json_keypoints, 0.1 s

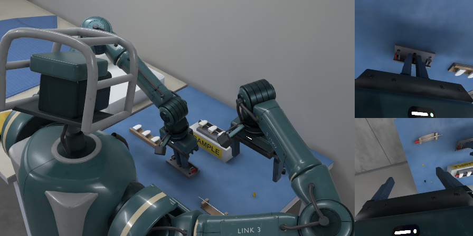R 368 -218 207, 18 0 -98, 0 100 0, 110. L 394 49 24, 19 0 -98, 1 100 0, 12. Base. Camera -324 -643 903, 57 57 -58, 71 -70 2
{"right": {"points": [346.1, -218.3, 325.4, 368.1, -282.9, 207.2, 367.6, -152.9, 207.6]}, "left": {"points": [372.1, 49.4, 142.0, 394.6, 64.6, 24.1, 394.2, 32.9, 24.1]}, "base": [0.0, 0.0, 0.000]}

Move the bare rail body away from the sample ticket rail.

{"right": {"points": [346.3, -218.1, 325.8, 368.4, -282.7, 207.6, 367.9, -152.7, 207.9]}, "left": {"points": [372.7, 49.4, 141.5, 394.3, 62.2, 23.4, 393.9, 35.5, 23.4]}, "base": [-0.2, 0.0, 0.000]}
